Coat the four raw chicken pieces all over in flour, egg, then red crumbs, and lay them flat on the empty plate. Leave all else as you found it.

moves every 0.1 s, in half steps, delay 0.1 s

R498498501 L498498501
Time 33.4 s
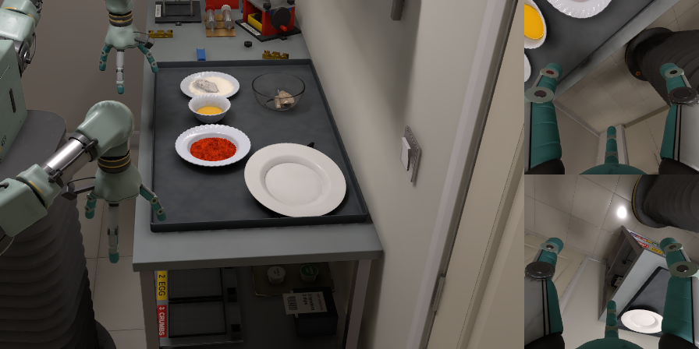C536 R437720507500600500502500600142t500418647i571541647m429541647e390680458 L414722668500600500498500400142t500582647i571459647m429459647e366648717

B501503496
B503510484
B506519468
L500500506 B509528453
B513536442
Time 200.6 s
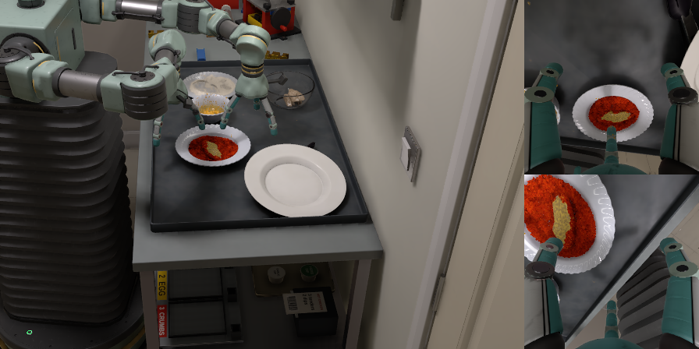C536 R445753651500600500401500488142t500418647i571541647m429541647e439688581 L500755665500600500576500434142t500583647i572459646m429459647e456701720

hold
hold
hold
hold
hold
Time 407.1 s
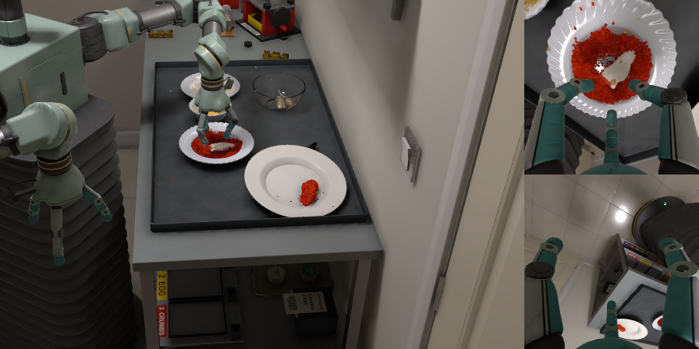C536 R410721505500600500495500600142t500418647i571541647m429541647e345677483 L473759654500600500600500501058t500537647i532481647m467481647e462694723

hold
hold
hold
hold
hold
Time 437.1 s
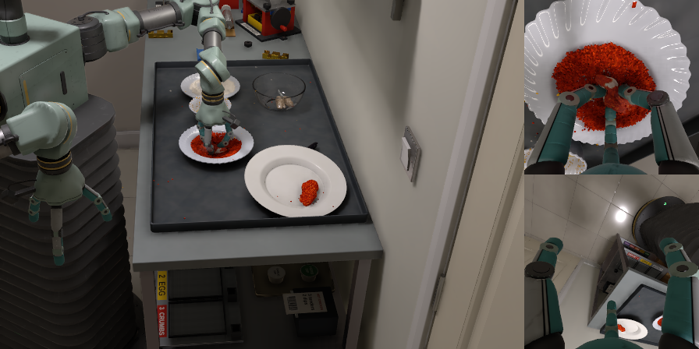C536 R410721505500600500495500600142t500418647i571541647m429541647e345677483 L473772657500600501473500404025t500519647i515491647m479486647e462696724

hold
hold
L497498497
hold
hold
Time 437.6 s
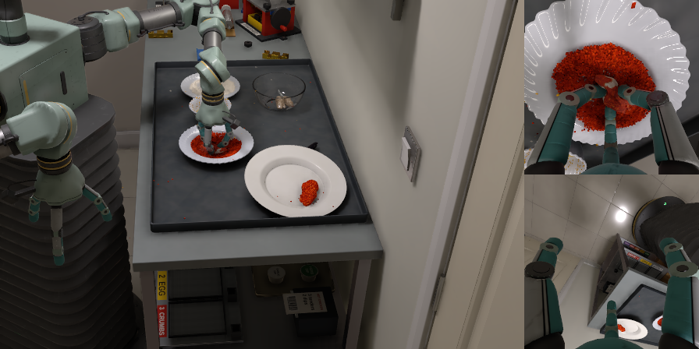C536 R410721505500600500495500600142t500418647i571541647m429541647e345677483 L473772657500600501473500404024t500518647i515491647m480486647e462696724

hold
hold
hold
hold
hold
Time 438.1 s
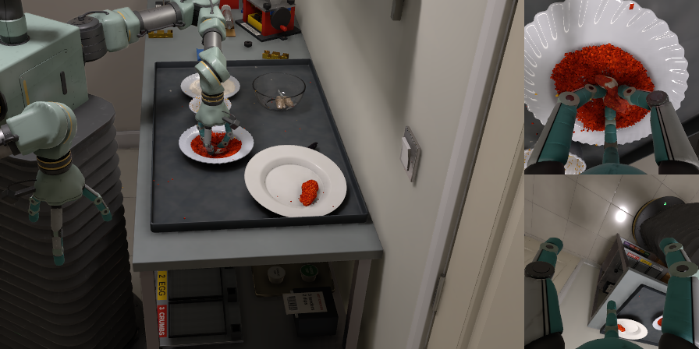C536 R410721505500600500495500600142t500418647i571541647m429541647e345677483 L473772656500600500473500404024t500518647i515491647m480486647e462696724

hold
hold
hold
hold
hold
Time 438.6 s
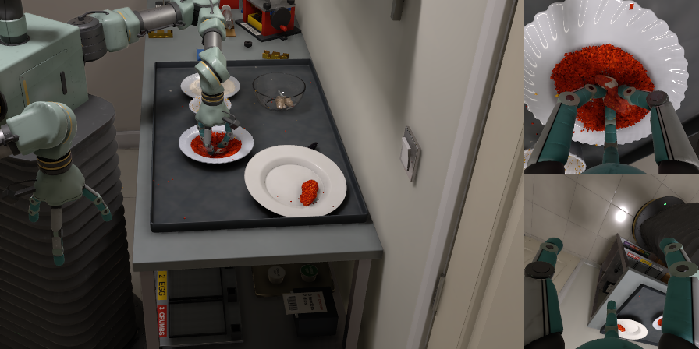C536 R410721505500600500495500600142t500418647i571541647m429541647e345677483 L473772656500600500473500404023t500518647i515491647m480486647e462696724

L498492501
L498486501
L498474501
L498466501
L498466501
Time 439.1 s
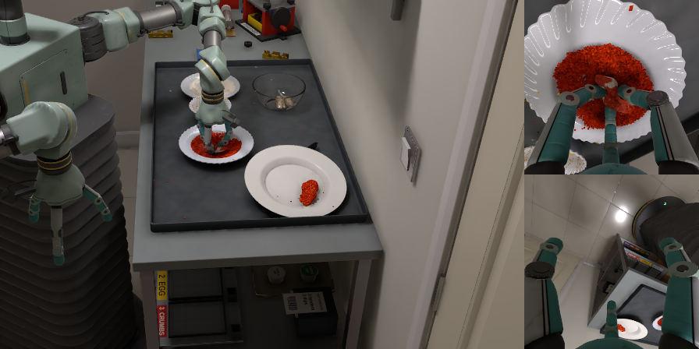C536 R410721505500600500495500600142t500418647i571541647m429541647e345677483 L473770656500600500473500404023t500518647i515491647m480486647e462695724

L498470501
hold
hold
hold
hold
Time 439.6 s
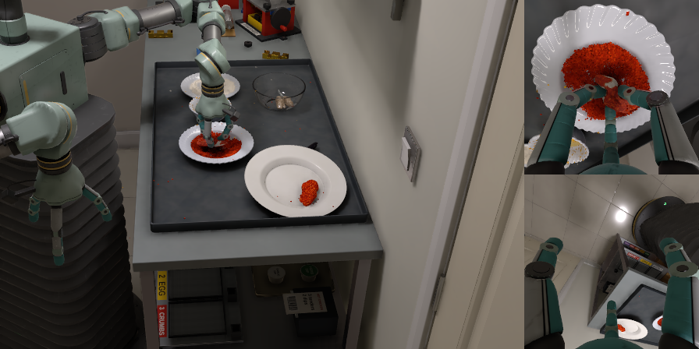C536 R410721505500600500495500600142t500418647i571541647m429541647e345677483 L473765657500600500473500404023t500518647i514491647m481486647e461694724

hold
L496480501
L496462508
L492444534499500503500
L491438566500500506500
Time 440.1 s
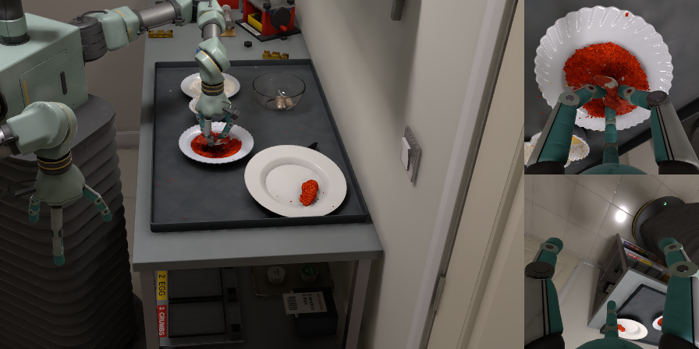C536 R410721505500600500495500600142t500418647i571541647m429541647e345677483 L473763657500600500473500404023t500518647i514491647m481486647e461693725

L484450604501500510500
L482470628504500513500
L481486644505500515500
L480496648505500515500
L481498644505500515500
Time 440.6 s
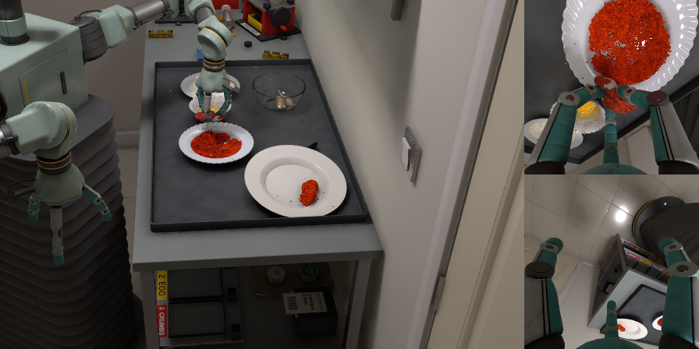C536 R410721505500600500495500600142t500418647i571541647m429541647e345677483 L471755676494600502473500404023t500518647i514491647m480487647e446694740

L480502629504502513500
L486514597
L489528563504500505500
L494550532503500503500
L496562514
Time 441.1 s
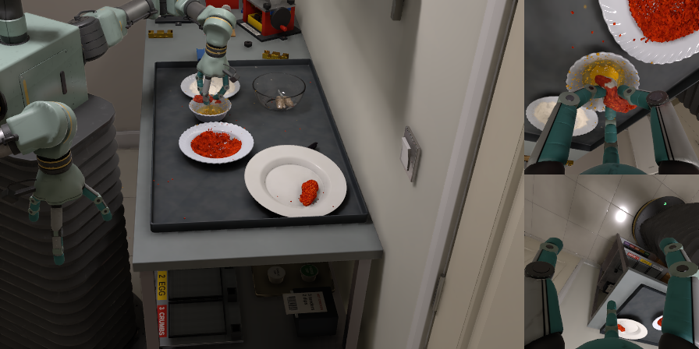C536 R410720505500600500495500600142t500418647i571541647m429541647e345677483 L468757700486599503473499404023t500518647i514491647m480487647e429700750

L497560503
L498548501
L497534499
L497526499
L496518499
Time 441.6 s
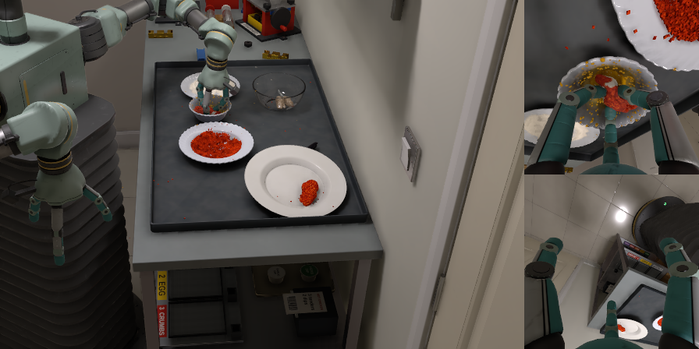C536 R411721505500600500495500600142t500418647i571541647m429541647e346677483 L468768701485599504473500404023t500518647i514491647m480487647e429700750

L498512501499500496500
L502506499495500485500e477516508
L504502499493500473500
L503498497491500467500
L503496497492500469500
